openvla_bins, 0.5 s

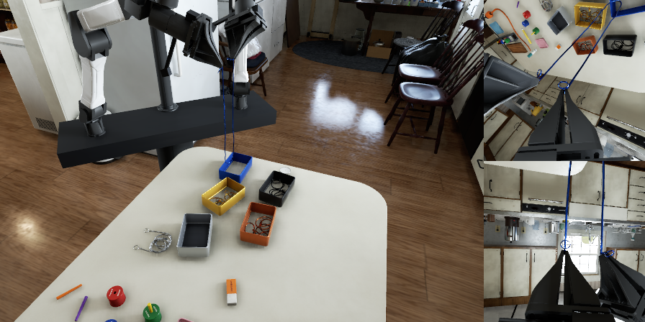R -62 -256 820, 90 42 9, 21 -61 76, 3. L -25 -296 867, 2 99 -17, 56 13 82, 3. Camera 679, 2 -81 -59

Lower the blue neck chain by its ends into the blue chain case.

148 119 144 138 127 116 5 146 117 144 139 98 123 4
